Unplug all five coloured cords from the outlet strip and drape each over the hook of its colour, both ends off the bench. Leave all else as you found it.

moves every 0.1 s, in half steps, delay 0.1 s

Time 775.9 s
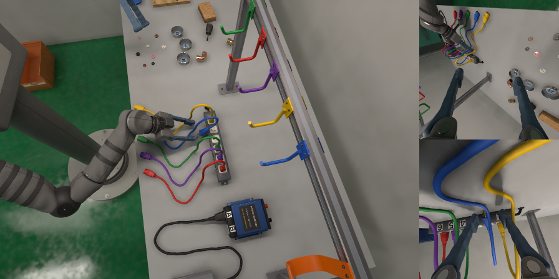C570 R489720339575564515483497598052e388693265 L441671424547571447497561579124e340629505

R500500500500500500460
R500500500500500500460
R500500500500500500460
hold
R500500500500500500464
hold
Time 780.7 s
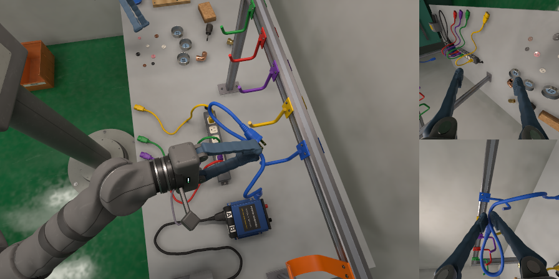C570 R528608284594514530497594465006e396630226 L441671424547571447497561579124e340629505

R567520528
R540540543
R521562545
R512578537
R511592527
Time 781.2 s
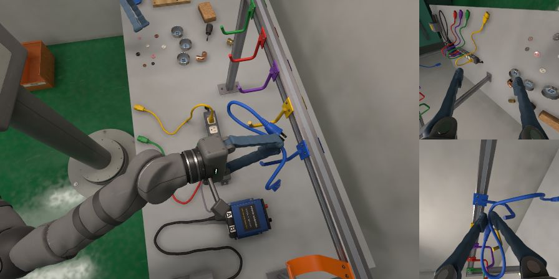C570 R539614290594514530497593463006e405631236 L441671424547571447497561579124e340629505

R511600520
R510606510
R511610501
R511610488
R509600480
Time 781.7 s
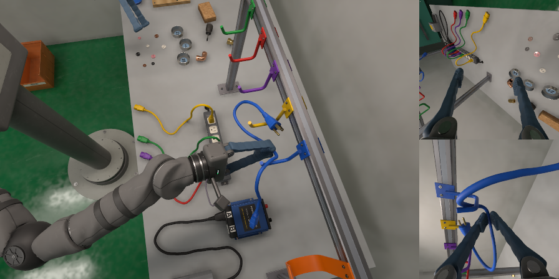C570 R541634292594514530498593464006e405641238 L441671424547571447497561579124e340629505

R506570479
hold
R501514494
hold
hold
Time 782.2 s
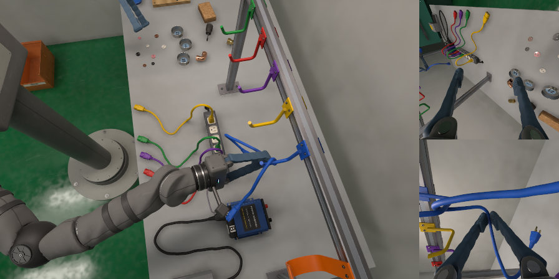C570 R542645290594514530498593463006e404647238 L441671424547571447497561579124e340629505

hold
hold
hold
hold
hold
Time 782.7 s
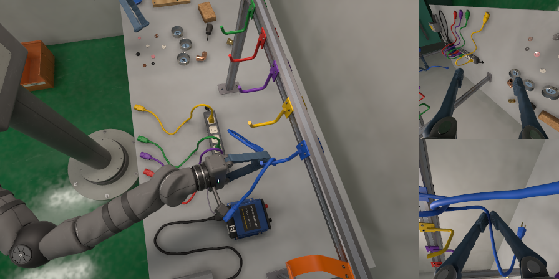C570 R542645290594514530498593463006e404647238 L441671424547571447497561579124e340629505

hold
hold
hold
hold
hold
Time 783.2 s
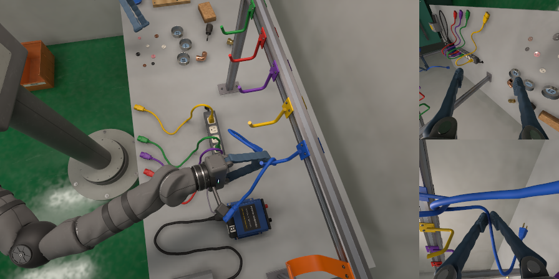C570 R542645290594514530498593463006e404647238 L441671424547571447497561579124e340629505

R500500500500500500540
R500500500500500500540
R500500500500500500540
R500500500500500500540
R500500500500500500540
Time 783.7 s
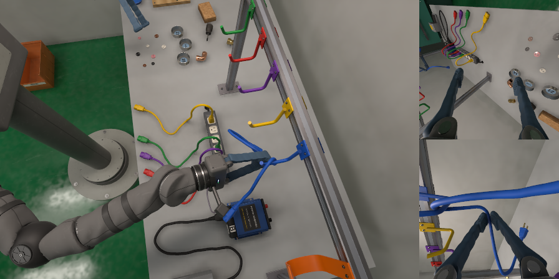C570 R542646290594514530498593463014e404647238 L441671424547571447497561579124e340629505

R501500502500500500540
R501500502500500500530
hold
R500500500
hold
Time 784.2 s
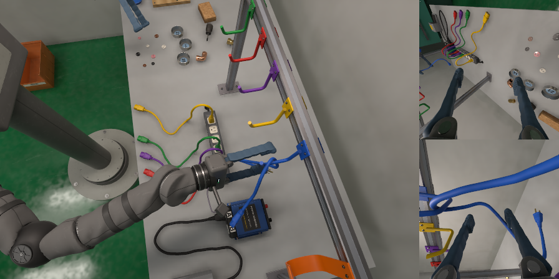C570 R542646290594514530498593463076e404647238 L441671424547571447497561579124e340629505

R496500498
R466500489
R423498475
R387496465
R373496461
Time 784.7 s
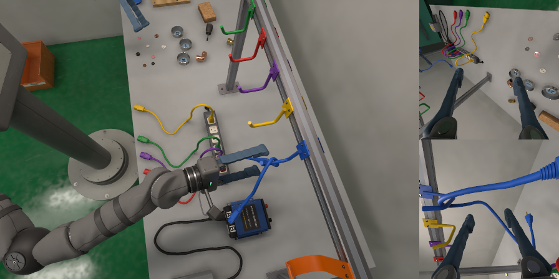C570 R535646287595514529498593463076e400648235 L441671424547571447497562579124e340629505

R399496471
R441498484
hold
hold
hold
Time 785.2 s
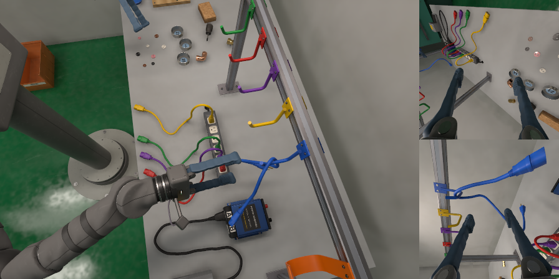C570 R520645283595514529498593463076e386650223 L441671424547571447497562579124e340629505

hold
hold
hold
hold
hold
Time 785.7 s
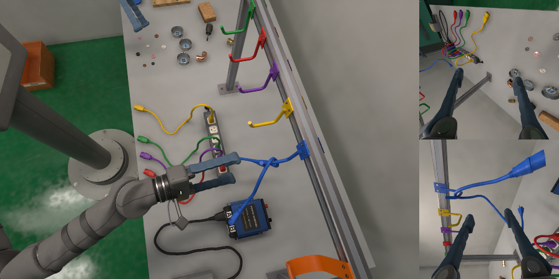C570 R519645283594514530498593463076e386650223 L441671424547571447497561579124e340629505

R484520528520510509464
R467540558542520520500
R453556582557526526500
R448560586564530528500
R447562584567532528500
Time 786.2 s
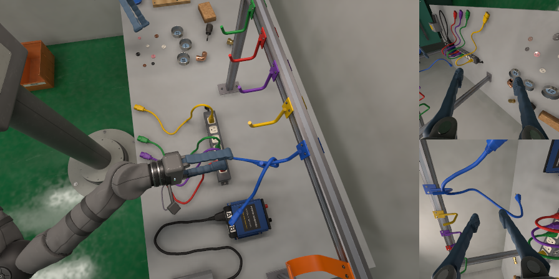C570 R514651292595518524485598485040e387659227 L441671424547571447497561579124e340629505

R447562587567534528500
R447562587567534528500
R446564590565532530500
R446564590565532530500
R445564591565532530500
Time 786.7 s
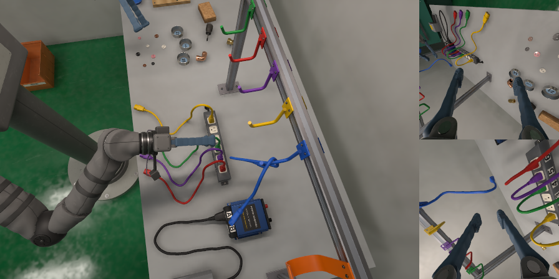C570 R503664310595530514467588535040e388681246 L441671424547571447497561579124e340629505

R445564591565532530500
R445564591565532530500
R446566592565532530500
R446564592565532530500
R446564592565532530500
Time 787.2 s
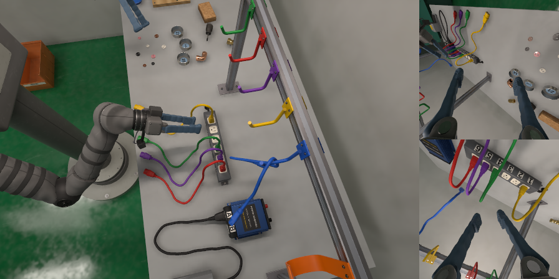C570 R492678328589543511465554577040e384698274 L441671424547571447497561579124e340629505

R445564591564532531500
R445564594564532531500
R448560588560530529500e441522617
R464544563542522520500e456512579
R479524535524512511500
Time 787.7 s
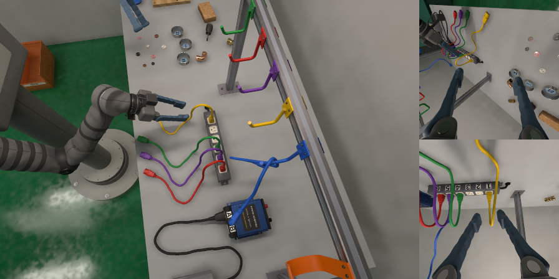C570 R481690347581556515477507597040e373706302 L441671424547571447497561579124e340629505

hold
hold
hold
R500500500
R515512503
R545532508
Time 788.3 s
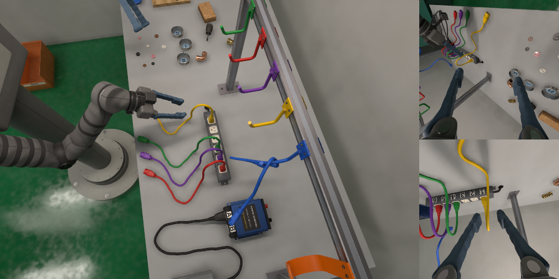C570 R480692350580557516481500598040e370707308 L441671424547571447497561579124e340629505

R567548510500500500491
R576554511
R576552505
R572550496
R568546489
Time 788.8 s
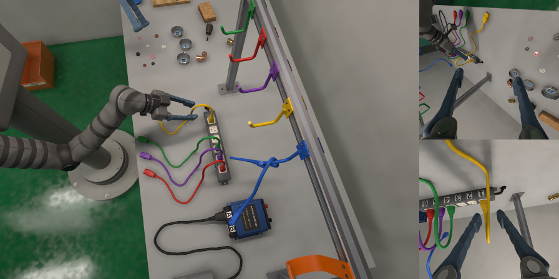C570 R491701351580558516481500598032e376704305 L441671424547571447497561579124e340629505

R561542487
R558538489
R552534494
R546530499
R539528504e528482493
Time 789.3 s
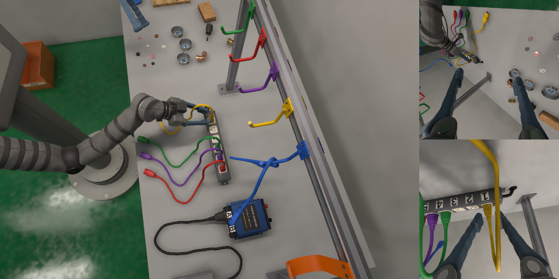C570 R504709350580558516481499598031e383701302 L441671424547571447497561579124e340629505

R532524505
R524516504
R514508501
R506504501
hold
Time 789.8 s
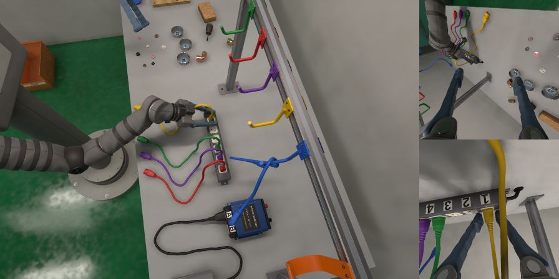C570 R511714350580558516481500598031e387698301 L441671424547571447497561579124e340629505

hold
R500500500499500498469
hold
hold
hold
hold
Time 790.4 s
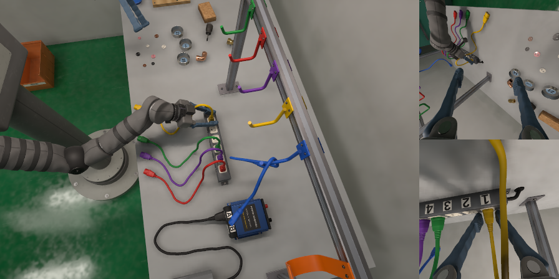C570 R511714350581557516481500598026e387698301 L441671424547571447497561579124e340629505

hold
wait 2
R490494498500500497500
R486490496501500494500
R499488498500500503500
R508488501499500511500
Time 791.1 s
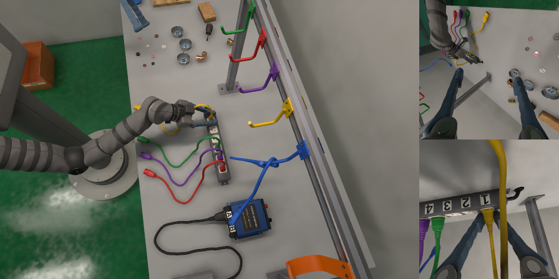C570 R511714351582555516481500598021e387699301 L441672424547571447497561579124e340629505

R500488500499500506500
R489486496501500492500
R499484498501500494500
R508486501499500506500
R500484500500500503500
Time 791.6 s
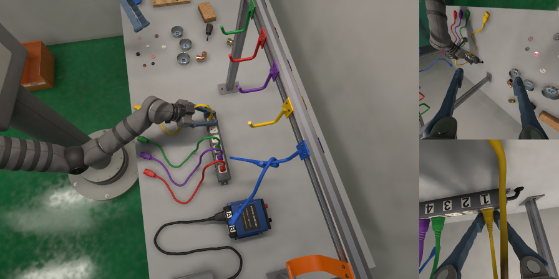C570 R511714351580557516481500598021e387698301 L441671424547571447497561579124e340629505

R489482496501500492500
R499482498502500493500
R508484501499500506500
R500482500500500503500
R490482498501500492500
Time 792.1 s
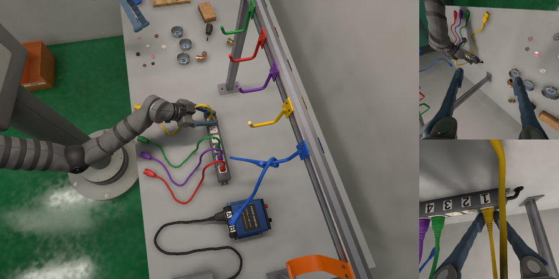C570 R511713351579560516480500598021e388698302 L441671424547571447497561579124e340629505

R499480498502500493500
R511482501500500503500
R502480499498500501500
R490478498501500492500
R499478498501500494500
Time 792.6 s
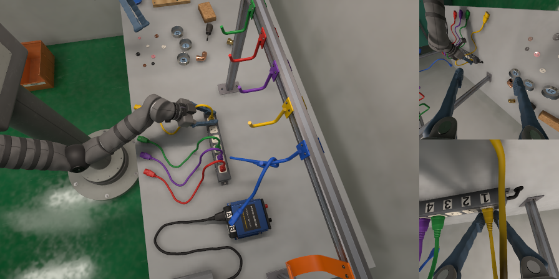C570 R511713351579559516480500598021e388697302 L441672424547571447497561579124e340629505

R511480501501500504500
R502480499500500500500e509494498
R490478498502500490500e487510484
R499476498502500493500
R511476501499500506500
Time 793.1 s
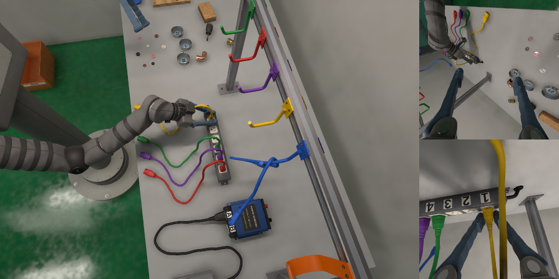C570 R510713350581557516480500598021e388698301 L441671424547571447497561579124e340629505

R508476501498500507500
R503472500500500497500
R497472500
hold
R500474500501500494500
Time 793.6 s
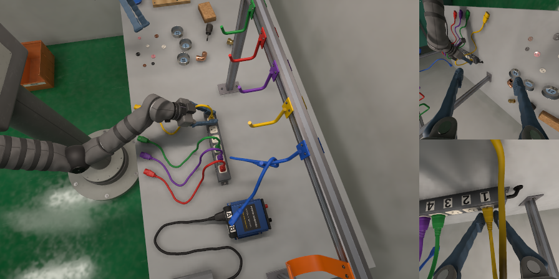C570 R510712350579559516480500598021e389697302 L441671424547571447497561579124e340629505

hold
hold
hold
R492488496502500493500
R489490496502500490500
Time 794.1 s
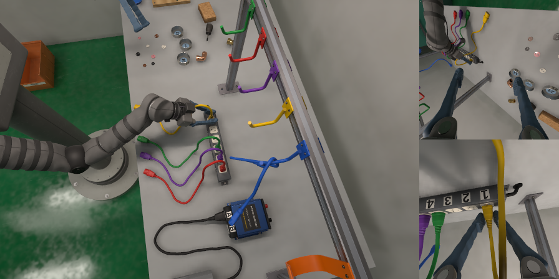C570 R510711350580558516480500598020e388697302 L441671424547571447497561579124e340629505

R502492499500500500500
R511494501498500510500
R502492499498500504500
R489490496501500492500
R496490498502500496500
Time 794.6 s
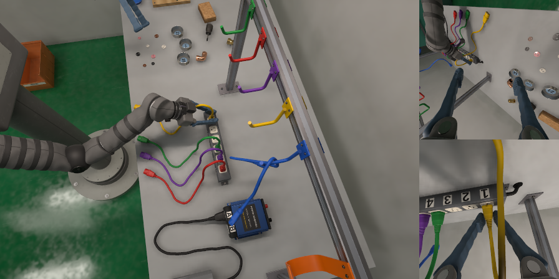C570 R511711350580559516480500598020e389697302 L441672424547571447497561579124e340629505

R511490501499500506500
R503490500500502503500
R487488497501502492500
R487486497502500490500
R497488500500500500500
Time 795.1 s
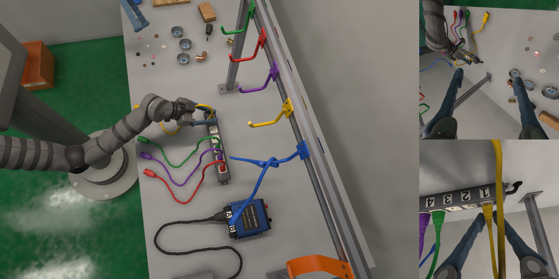C570 R510710350581556516481500598020e388697302 L441671424547571447497561579124e340629505

R503490500
hold
hold
hold
hold
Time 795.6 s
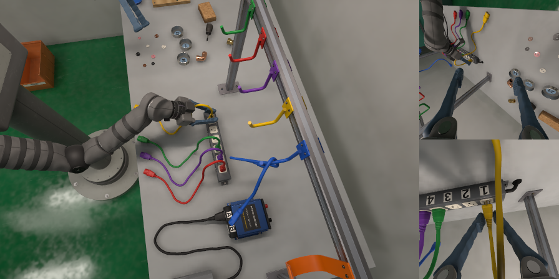C570 R511708350580557516481500598020e388697302 L441671424547571447497561579124e340629505

hold
hold
R500484500
R497466500
R472460494e493506498
R446478490
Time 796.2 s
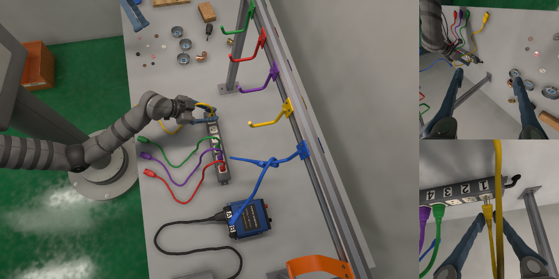C570 R510704350581557516481500598020e389697302 L441671424547571447497561579124e340629505

R436506488
R446530490
R467556494
R482570497
R493560498
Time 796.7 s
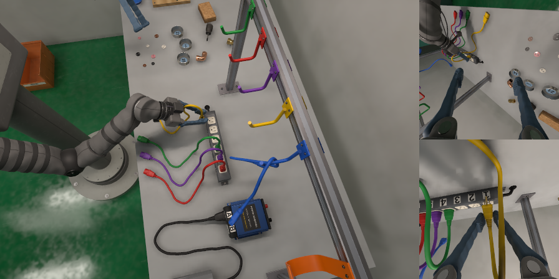C570 R500708348580557516481500598020e381702300 L441671424547571447497561579124e340629505

R497538500500500500532
R500520500
hold
hold
hold
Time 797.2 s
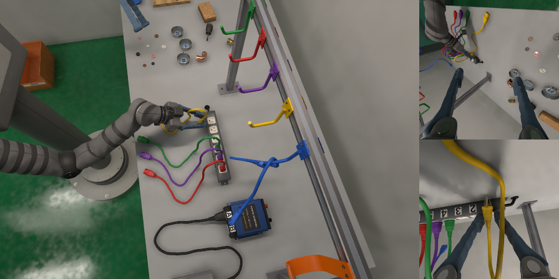C570 R500715348580557516481500598036e379704298 L441671424547571447497561579124e340629505

hold
hold
hold
R483506511507504505500
R465514521512510508500
R452518526517516512500
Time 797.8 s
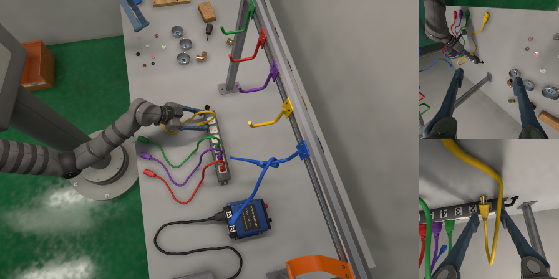C570 R500715348580558516481499598052e378704299 L441671424547571447497561579124e340629505

R448520524520518512500
R449522516523520515500
R451522506521518514500e457514532
R463518502514514511500e470510520
R477510500
